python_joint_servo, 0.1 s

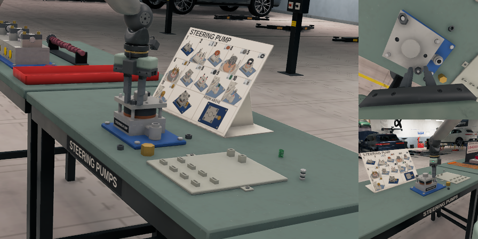R joints 6 23 7 109 -3 49 -33, 517 -3 103, 0 0 -100, 58 -82 0, 28. Torso joints 516. Base. Camera -182 -1392 460, 50 83 -25, 86 -50 7
arm.servo_j([0.101, 0.397, 0.113, 1.895, -0.053, 0.851, -0.576])
arm.gripper.move(0.028)
torso.move(0.516)
base.move(0.000, 0.000, 0.000)

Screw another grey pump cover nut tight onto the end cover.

arm.servo_j([0.099, 0.397, 0.112, 1.894, -0.052, 0.851, -0.569])
